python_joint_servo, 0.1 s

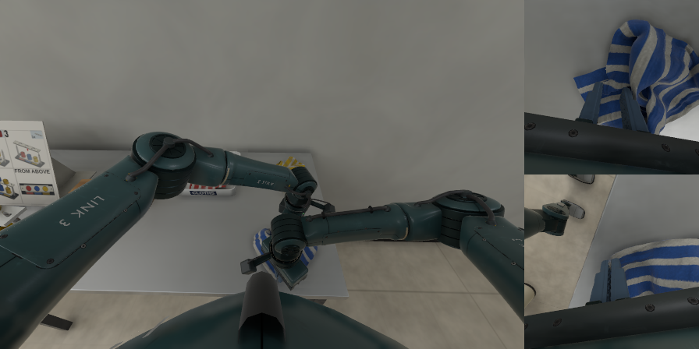R joints 64 26 -99 115 60 -82 148, 309 -48 33, 0 0 -100, 82 58 0, 2. L joints 84 -10 -119 63 -82 62 -47, 446 -94 33, 0 0 -100, -86 50 0, 26. Torso joints 495. Base. Head 0 43. Camera 112 0 579, 73 0 -68, 0 -100 0
right.servo_j([1.111, 0.449, -1.723, 2.002, 1.043, -1.437, 2.577])
right.gripper.move(0.002)
left.servo_j([1.460, -0.182, -2.079, 1.093, -1.434, 1.085, -0.828])
left.gripper.move(0.026)
torso.move(0.495)
base.move(0.000, 0.000, 0.000)
head.move(-0.001, 0.750)

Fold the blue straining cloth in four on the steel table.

right.gripper.move(0.004)
left.servo_j([1.463, -0.205, -2.068, 1.062, -1.423, 1.102, -0.839])
left.gripper.move(0.033)
